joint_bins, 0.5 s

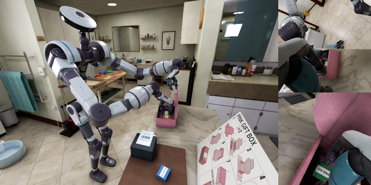R joints 63 18 -66 95 20 -81 58, 711 98 35, 0 0 -100, 99 13 0, 24, tips 22 28 153, 23 89 154, 9 56 78. L joints 58 38 -21 79 93 -103 -114, 736 308 179, 38 -30 -87, 63 78 0, 17, tips 21 -32 153, 23 -84 155, 9 -54 93. Torso joints 538. Base. Camera 835 -812 585, -34 86 -38, 93 36 -3

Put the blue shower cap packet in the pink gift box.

132 128 131 133 132 121 126 60 127 127 128 127 130 128 128 128 135 128 128 128 128 128 128 128 37 128 128 128 128 128 128 128 128 128 128 128 128 128
